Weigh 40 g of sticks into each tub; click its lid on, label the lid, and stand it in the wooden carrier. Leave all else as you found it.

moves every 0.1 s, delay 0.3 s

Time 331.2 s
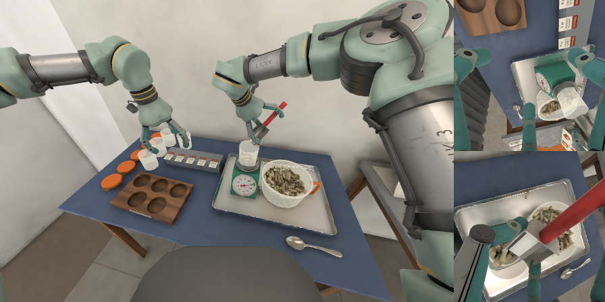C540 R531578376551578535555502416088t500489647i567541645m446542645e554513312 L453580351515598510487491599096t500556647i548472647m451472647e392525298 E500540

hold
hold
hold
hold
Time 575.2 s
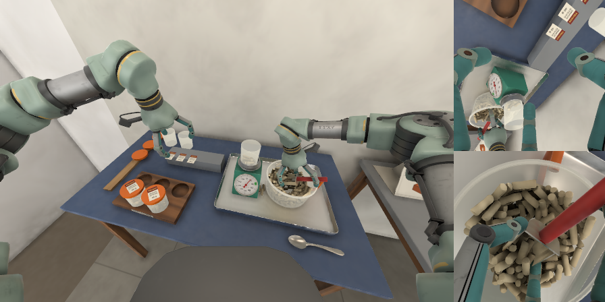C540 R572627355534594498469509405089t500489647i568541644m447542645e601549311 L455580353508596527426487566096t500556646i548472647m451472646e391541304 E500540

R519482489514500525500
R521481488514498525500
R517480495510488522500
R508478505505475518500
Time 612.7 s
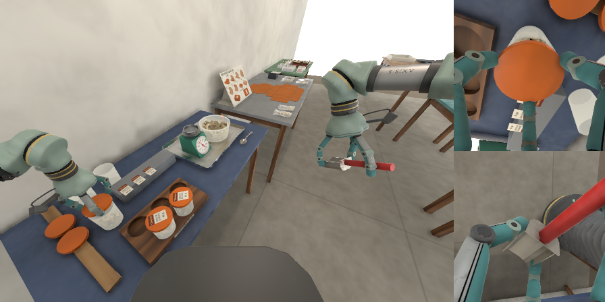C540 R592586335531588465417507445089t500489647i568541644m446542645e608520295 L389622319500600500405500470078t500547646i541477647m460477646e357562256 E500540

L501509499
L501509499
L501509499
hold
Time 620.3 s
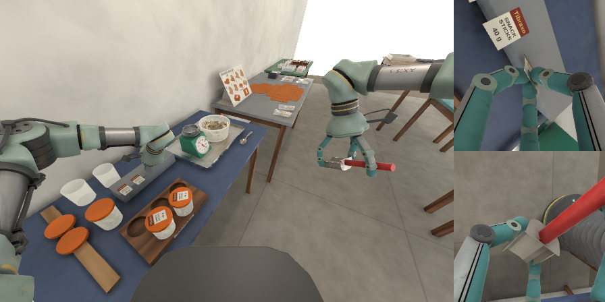C540 R592586335531588465417507445089t500489647i568541644m446542645e608519295 L413624366448583521423444530000t500510645i506497644m494497644e394551308 E500540

L469489437500477501500t500491495i488506492m512506492
L469490437500477501500t500490495i487507492m513507492
L470490438500478501500t500489494i486507491m514508491
L473492444499480501500t500489494i486508490m515508490
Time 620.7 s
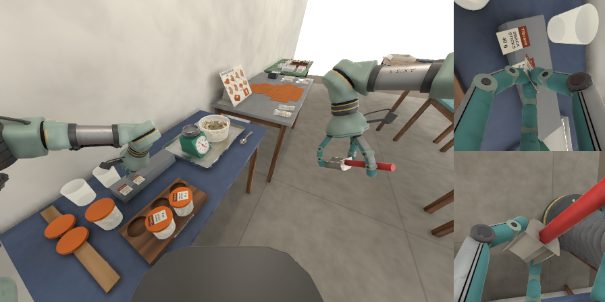C540 R592586335531588465417507445089t500489647i568541644m446542645e608519295 L404616347444583509418444512000t500510645i506497644m494497644e384546300 E500540

L478493453499483501500t500488493i484508489m516509489
L486495470t500487492i484509488m517509488
L494497485500494500500t500486492i483509487m518510487
Li482510487
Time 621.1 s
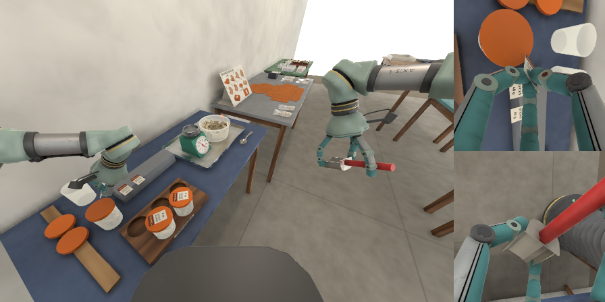C540 R592586335531588465417507445089t500489647i568541644m446542645e608519295 L394614326443582494419443490000t500509644i506497644m494497644e374544288 E500540

Lt500485491i481510486m519510486
Lt500484491i480511485m520511485
L500500499
L500506499
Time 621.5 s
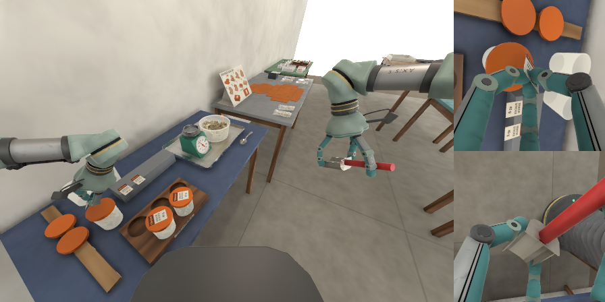C540 R592586335531588465417507445089t500489647i568541644m446542645e608519295 L390613319444582489420443482000t500509644i505498644m495498644e371544283 E500540

L501514500500500499500t500485491i481511486
L501519500500500496500i481510486m519510486
L501520501502500490500t500486491i482510486m518510486
L500517500504500480500t500486492i482510487m518510487
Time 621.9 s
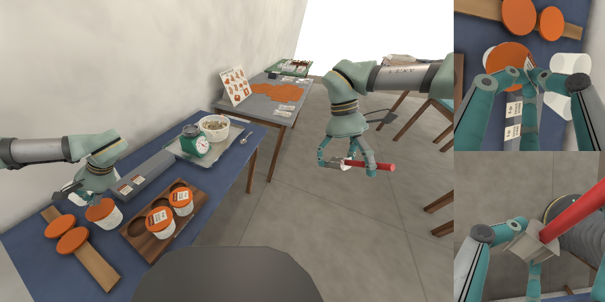C540 R592586335531588465417507445089t500489647i568541644m446542645e608519295 L390613319444582488420443482000t500508644i505497644m495497644e371545283 E500540

L500513499506501472500
L498508498507500466500
L497504498508500464500t500487492i483510487m517510487
L496502498508500463500
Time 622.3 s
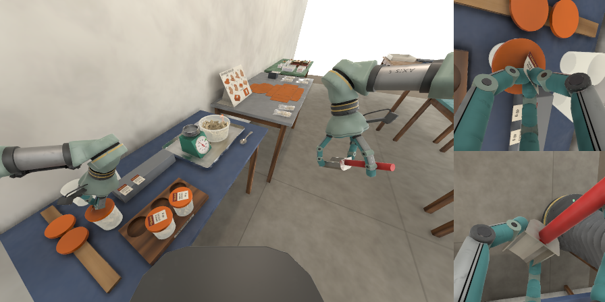C540 R592586335531588465417507445089t500489647i568541644m446542645e608519295 L391620319452587489415451482000t500508644i505497644m495497644e368550280 E500540

L496502498508500463500i483509488m517509488
L496502498508500464500
L497503499508500465500
L498505499507500474500
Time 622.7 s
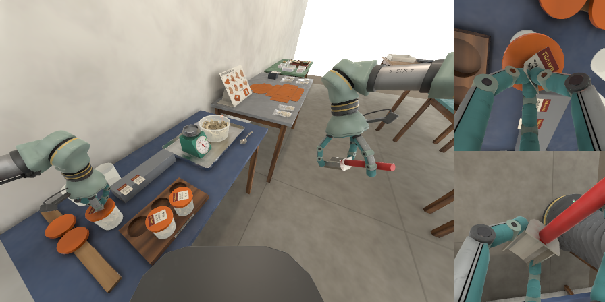C540 R592585335531588465417507445089t500489647i568541644m446542645e608519295 L391623319491600497403490479000t500509645i505497644m495497644e359558262 E500540

L499508499504500483500m518511487
L500507499502500493500i482511487m518511486
L501505499i482512486m519512485
hold
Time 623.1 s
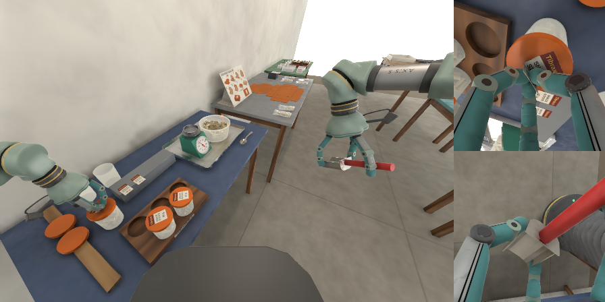C540 R592586335531588465417507445089t500489647i568541644m446542645e608520295 L391624320530595506407531480000t500507644i505496644m495496645e355561248 E500540

Lt500489494
hold
Lt500508506i499502499m501503498
Lt500513509i509496500m491497500
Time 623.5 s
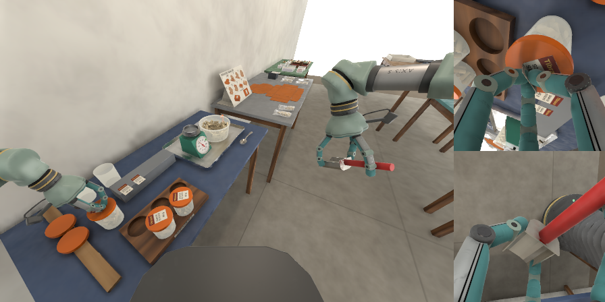C540 R592586335531588465417507445089t500489647i568541644m446542645e608520296 L391626320537593508409537481000t500506642i505495644m495495645e355561246 E500540

Lt500515508i510496500m490496500
Lt500519509i511496500m490498499
Lt500526510i512497501m488501499
Lt500531510i514494502m487504499
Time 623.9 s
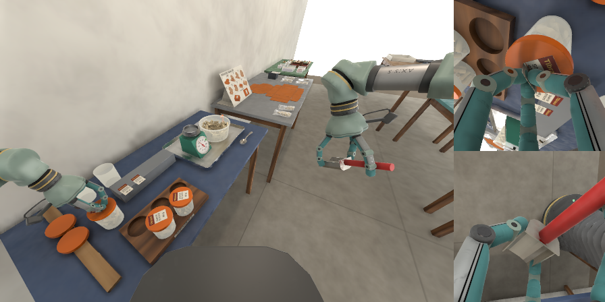C540 R592586335531588465417507445089t500489647i568541644m446542645e608520296 L391626320537593508409537481000t500506644i507494645m494494645e355561246 E500540

L501504499499500500500t500533509i514492502m485505499
Lt500531508i514491502m483504500
Lt500529507i514491501m480502503
Lt500526506i514491500m484490504
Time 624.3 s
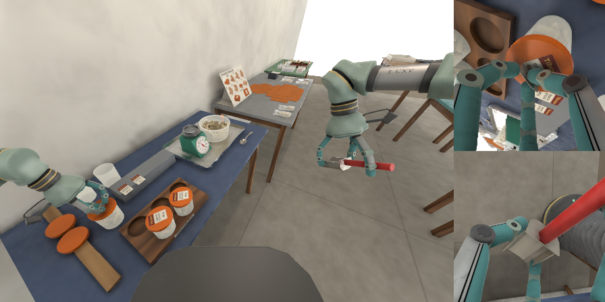C540 R592586335531588465417507445089t500489647i568541644m446542645e608520296 L391625320537593509409538481013t500507645i521489646m489492643e355561246 E500540

Lt500522505i511493499m487484504
Lt500518505m489483502
Lt500514505m488486500
Lt500511507
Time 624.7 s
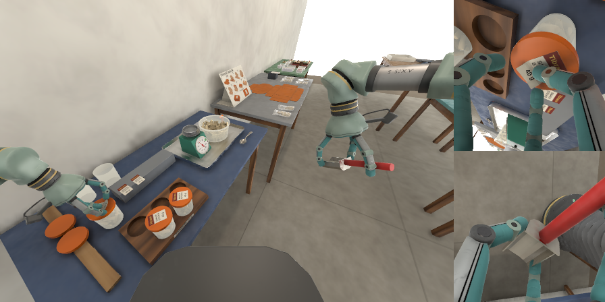C540 R592586335531588465417507445089t500489647i568541644m446542645e607520296 L391624320537592509410538481041t500513646i537479647m471495645e354561247 E500540

L500505497499500502500t500508507m495495500
L504499498498501506500t500504506m498498500
L508492499497501511500t500506506
L510488501497501510500t500508505
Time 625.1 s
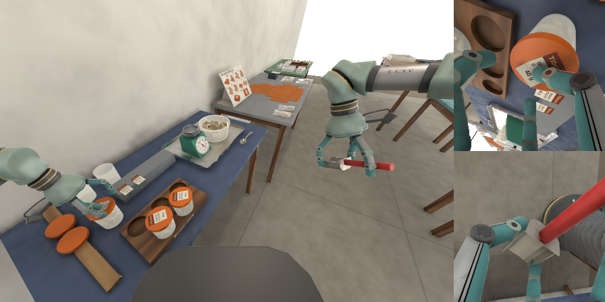C540 R592586335531588465417507445089t500489647i568541644m446542645e607520296 L391625320537592509410538481057t500512645i544475647m458477647e355561247 E500540

L511488502t500507502
L513493503t500502498
L515500502t500497496
L511508501t500496497
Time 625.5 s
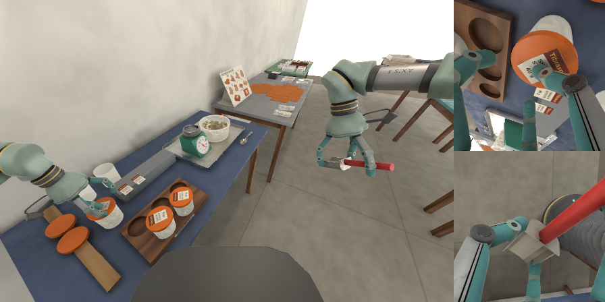C540 R592586335531588465417507445089t500489647i568541644m446542645e608520295 L392623320529595506406530481061t500514650i544475646m456475647e356561249 E500540

L504512500t500496498
L500510499
L499504499
L499493498
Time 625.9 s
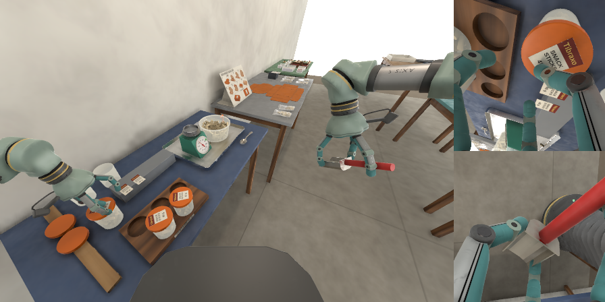C540 R592586335531588465417507445089t500489647i568541644m446542645e608519295 L396622321527596506406528480061t500514648i544475646m456475647e356561251 E500540

L495485498t500505502
L479486495t500506503
L465494492t500502501
L471506492t500499500
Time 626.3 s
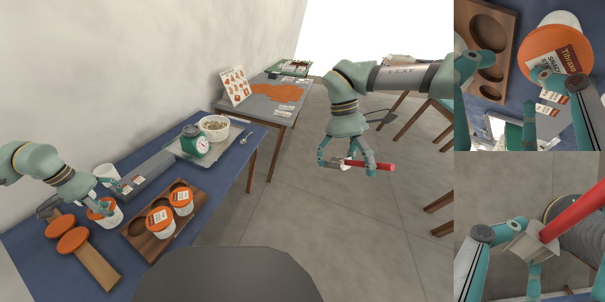C540 R592586335531588465417507445089t500489647i568541644m446542645e608519295 L396625321527596506406528480058t500510646i544475646m456475647e356561252 E500540

L488513496t500497499
L501511499t500498499
L504504500
L503494499
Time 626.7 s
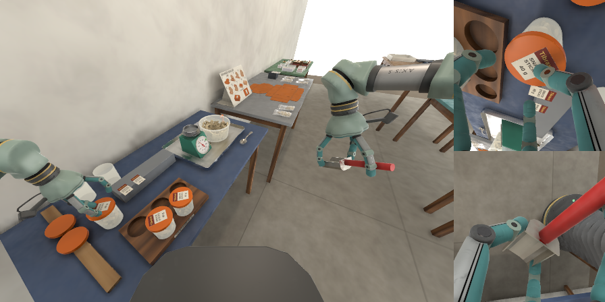C540 R592586335531588465417507445089t500489647i568541644m446542645e608519295 L387622319527596506406528480061t500514648i544475646m456475647e355561247 E500540

L502486499t500505502
L501485499t500506502
Lt500501501
Lt500499500
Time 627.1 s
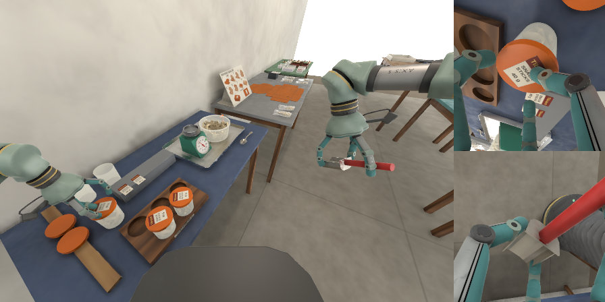C540 R592586335531588465417507445089t500489647i568541644m446542645e608520295 L387625320527596506406528480058t500510646i544475646m456475647e355561247 E500540

Lt500497499
hold
hold
hold
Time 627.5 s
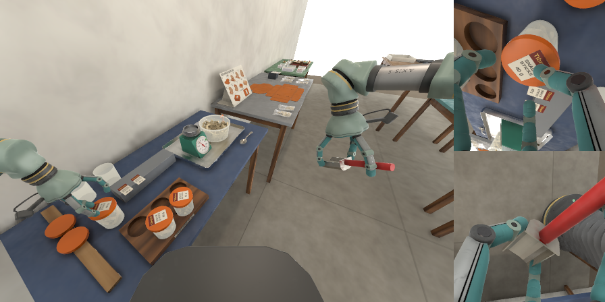C540 R592586335531588465417507445089t500489647i568541644m446542645e608519295 L387621319527596506406528481060t500513647i544475646m456475647e355561247 E500540

L502498499
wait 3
Re498500502 L503494499499504507500t500512501i487508500m513507500e502494511
L504491500498508514500t500529500i494503500m506503500
L506494500497512521500t500536500i503498500m497498500
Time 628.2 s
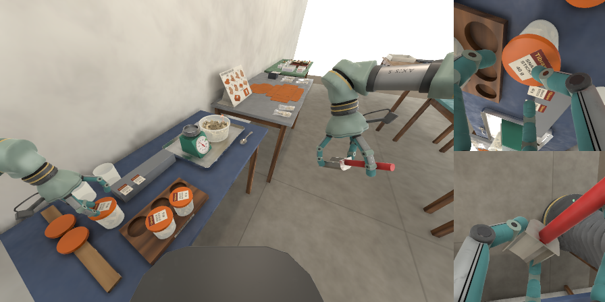C540 R592586335531588465417507445089t500489647i568541644m446542645e608519295 L388621319527596506406528480059t500512647i544475646m456475647e355561247 E500540

L507501500497513524500t500533499i512493500m488493500
L506505499498510518500t500521499
L504502500499506510500
hold
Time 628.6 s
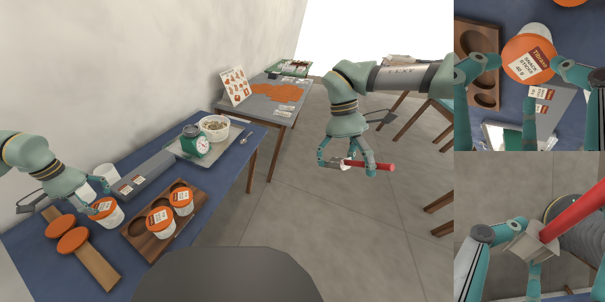C540 R592586335531588465417507445089t500489647i568541644m446542645e608519295 L388620320512599502401512489074t500541647i540477647m460477647e356559251 E500540

Lt500501500
hold
L500501499
L502514500
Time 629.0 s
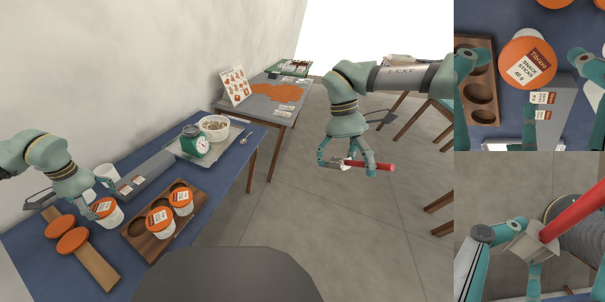C540 R592586335531588465417507445089t500489647i568541644m446542645e608519295 L389621320499600500400499496097t500557647i549472647m451472647e357558257 E500540

L504526500501500499500
L504525499
L502514499
hold
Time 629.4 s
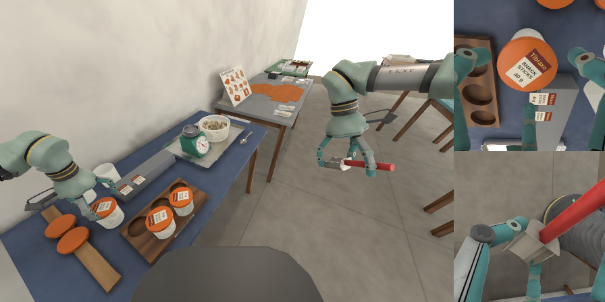C540 R592586335531588465417507445089t500489647i568541644m446542645e608519295 L389624320500600500400500496097t500557647i549472647m451472647e357558257 E500540

L501499498500500500500
L501498499
Lt500495500i497502500m503502500
Lt500488500i490506500m510506500
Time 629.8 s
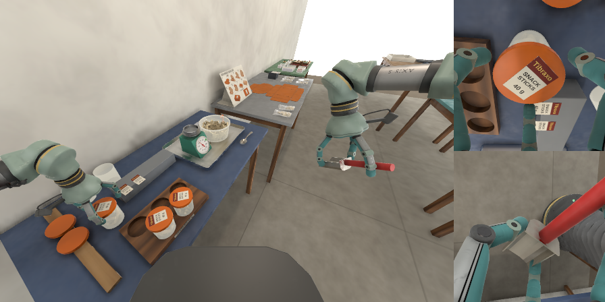C540 R592586335531588465417507445089t500489647i568541644m446542645e608519295 L390629320500600500400500496097t500557647i549472647m451472647e357560257 E500540

Li490506500
Lt500491500i490506500m510506500
Lt500500499i498501500m501501500
Lt500495499i493504499m507504499
Lt500491498i487507497m513507497
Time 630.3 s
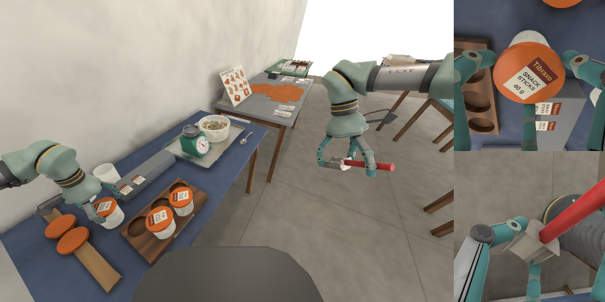C540 R592586335531588465417507445089t500489647i568541644m446542645e608519295 L390629320500600500400500496081t500548647i543475647m458476647e357560257 E500540

Lt500489499i486508497m515508497
L500496499
L501481499m513507498
L502463499
